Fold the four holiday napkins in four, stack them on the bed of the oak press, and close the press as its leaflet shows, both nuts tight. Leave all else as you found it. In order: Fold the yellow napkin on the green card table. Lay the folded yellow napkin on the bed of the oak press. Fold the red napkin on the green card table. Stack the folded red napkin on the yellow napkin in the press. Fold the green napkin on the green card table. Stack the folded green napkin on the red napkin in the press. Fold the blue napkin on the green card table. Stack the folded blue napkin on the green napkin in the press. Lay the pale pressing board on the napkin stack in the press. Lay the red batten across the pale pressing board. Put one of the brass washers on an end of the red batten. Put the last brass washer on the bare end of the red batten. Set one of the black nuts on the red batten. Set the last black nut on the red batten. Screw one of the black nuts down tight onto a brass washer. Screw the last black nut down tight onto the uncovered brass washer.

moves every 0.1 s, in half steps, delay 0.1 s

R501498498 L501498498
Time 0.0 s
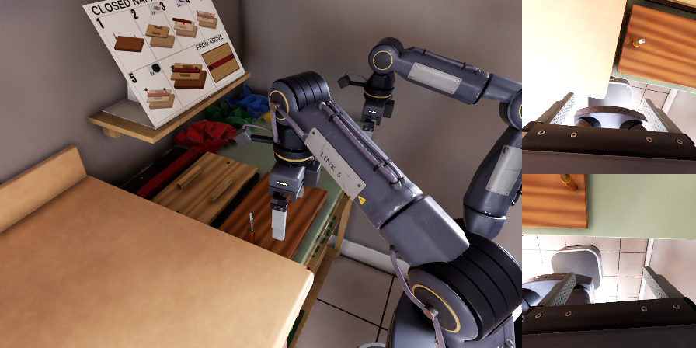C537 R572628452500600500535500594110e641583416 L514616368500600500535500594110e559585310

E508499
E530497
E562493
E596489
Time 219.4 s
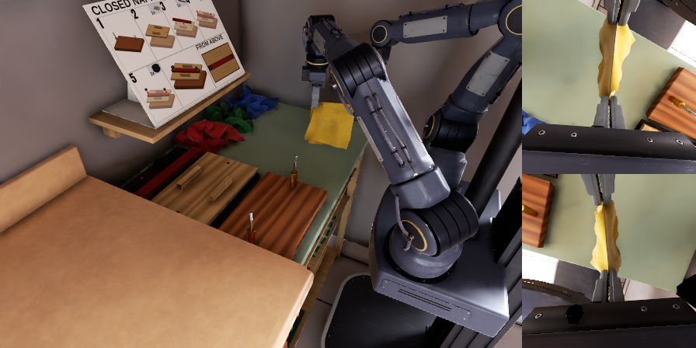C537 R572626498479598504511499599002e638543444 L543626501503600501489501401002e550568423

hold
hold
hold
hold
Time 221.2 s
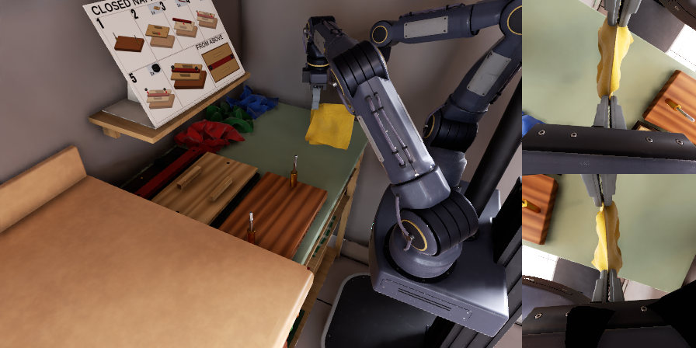C537 R572626495479598503503498600002e639543444 L543626497504600501496501400002e549566420

R504496454499462496500 L511494416500462497500
R503496455499462496500 L509496417499462496500
R503494455499462496500 L509494417499462496500
R504494456500462497500e514502502 L509494417499464496500
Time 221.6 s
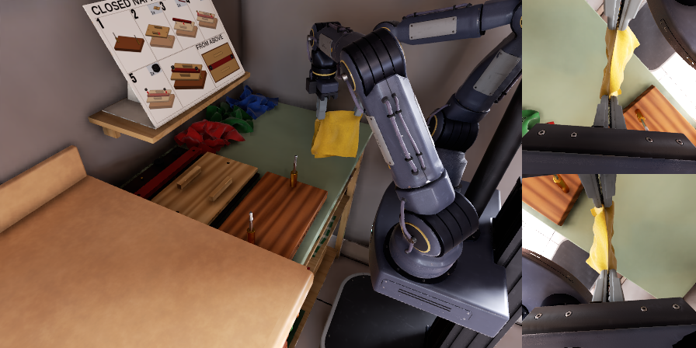C537 R573625486482598497476499597002e644543446 L545625479506600503524501403002e550556402

R504496454498462497500e505502491 L511494416499464496500
R499500443498466497500 L508498413498466497500
R492502431496468495500 L508500405495468496500
R489502427496470495500 L507502401495470494500
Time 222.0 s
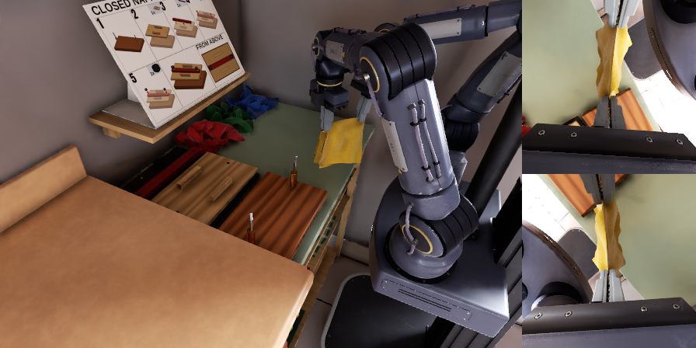C537 R572625475486599492452501588002e647543445 L547625461508600504548500412002e553549386

R489502427495470494500 L510502401495470494500
R489502427494470495500 L508502403495470494500
R489500427494470495500 L508502403494470495500
R490502429495470496500 L509502404494470495500
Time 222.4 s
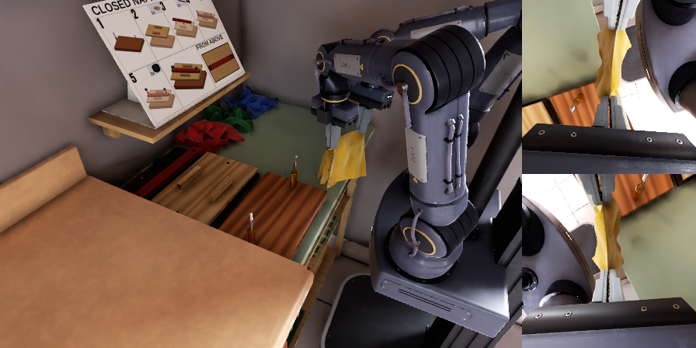C537 R570626459493599486434506575002e646543448 L548626440511599503566495425002e561545368

R489502427496470495500 L508502405494470495500
R489506430496476495500 L504506411495476494500
R487512434494484495500 L500512422495482494500
R487514437494486495500 L498514428494486495500
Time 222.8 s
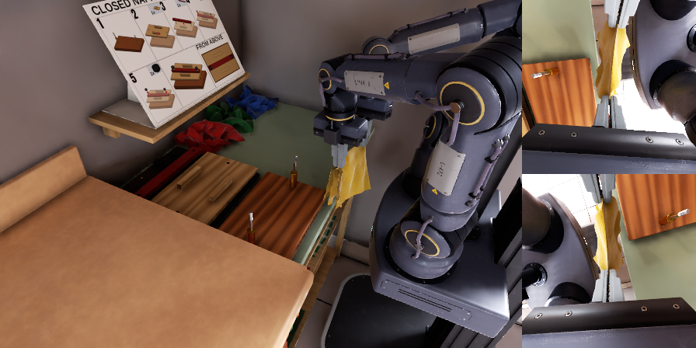C537 R567627444500598482421511560002e641542448 L549627421515599502579490439002e571545354

R484514437494486495500 L496514430494488495500
R485514438495488496500 L496514430494488495500
R485514438495488496500e468510462 L496514430494486495500
R485514438494486495500e467514460 L496514430495486496500
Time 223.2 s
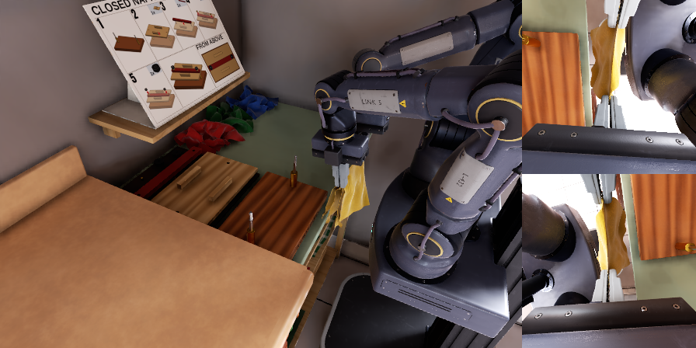C537 R564630431505598479416516552002e634543442 L548630406519598500584484448002e578546347

R485516441496488495500e465514464 L496516432495488496500
R484530449498494497500e466516466 L490528442
R481544456 L484544454497498500500
R481554462 L481552462
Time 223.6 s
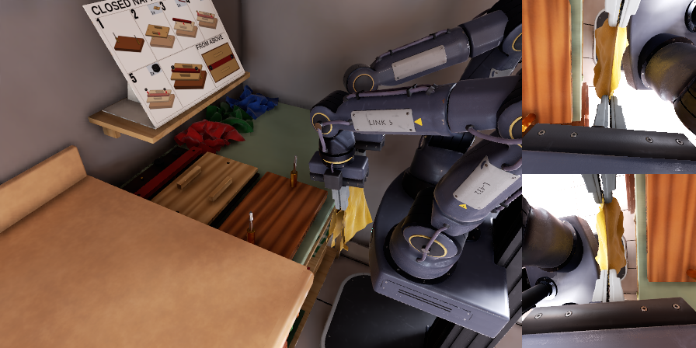C537 R560635419510597477413520545002e627546434 L546636393521598499587481454002e584546343

R478550469e459512486 L480548468
R471532489e453504508 L473530488
R463510514497500500500 L463510511497500500500
R457500526 L456498524498500497500
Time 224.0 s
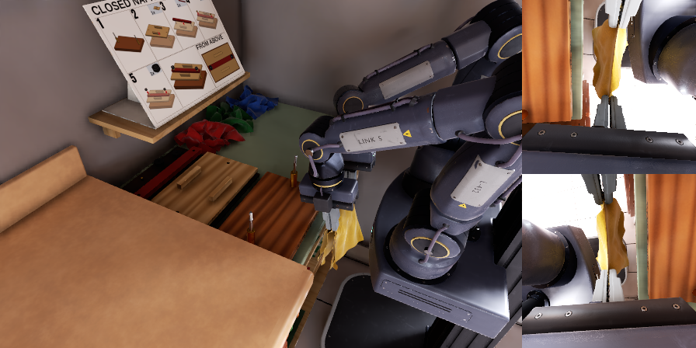C537 R555644414510597477413520545002e618549431 L541644388521598499587480454002e581546346

R455500527499500498500 L457498526
R458498525 L459498522499498498500
R458498525500500497500 L460498523
R458498525e457516500 L460498523499500498500
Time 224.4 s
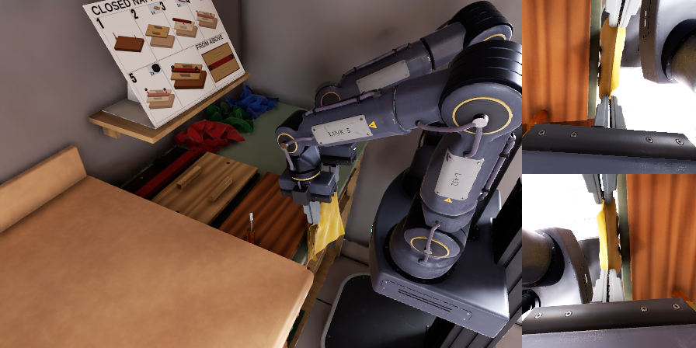C537 R545643419512596475413522545002e609551433 L531644393524597497587478455002e570545352

R457500526499500498500e457518500 L458498525
R460500523499502498500 L459498522499500498500
R460500523498502497500 L459498522499500498500
R465500520498500497500 L463502521498500497500
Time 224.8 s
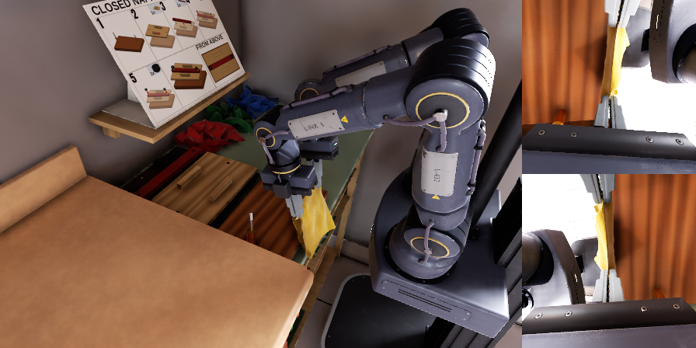C537 R536644424514596475414524545002e600554433 L522644398525597497586476455002e561547358

R469504519498500497500 L469504519498500497500
R471506518498500497500 L472506516496500495500
R471506518496500495500 L472506516498500494500
R471506518498500494500 L471506518499500496500
